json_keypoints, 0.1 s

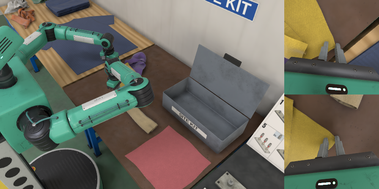R 537 -21 14, -1 0 -100, -91 -41 1, 18. L 641 200 14, 0 0 -100, -49 87 0, 19. Base. Camera 48 -903 1012, 42 56 -71, 78 -62 -2
{"right": {"points": [537.6, -21.1, 133.7, 554.2, -13.7, 13.5, 519.2, -29.3, 13.8]}, "left": {"points": [640.6, 200.9, 133.5, 631.4, 217.4, 13.4, 650.6, 183.5, 13.6]}, "base": [0.0, 0.0, 0.000]}

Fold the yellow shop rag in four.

{"right": {"points": [537.4, -21.3, 130.7, 552.7, -14.5, 10.6, 520.4, -28.9, 10.9]}, "left": {"points": [641.2, 200.2, 130.4, 632.8, 215.1, 10.4, 650.0, 184.7, 10.5]}, "base": [0.0, -0.2, 0.000]}
